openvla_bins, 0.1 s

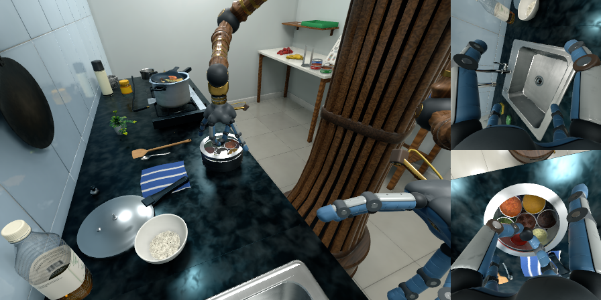R -17 -43 937, 4 81 58, -56 50 -66, 22, tips 0 -21 178, 122 0 175, 0 22 179, -115 0 177. L 232 179 353, -75 59 31, 11 -36 93, 195, tips 0 110 179, 110 0 179, 0 -110 179, -110 0 179. Base. Camera 619, -4 -81 -59

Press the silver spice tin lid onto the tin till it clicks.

128 129 129 127 128 129 10 128 128 128 128 128 128 128 128 128 128 128 128 128 128 128 128 128 128 255 128 128 128 128 128 128 128 128 128 128 128 128 128 128 128
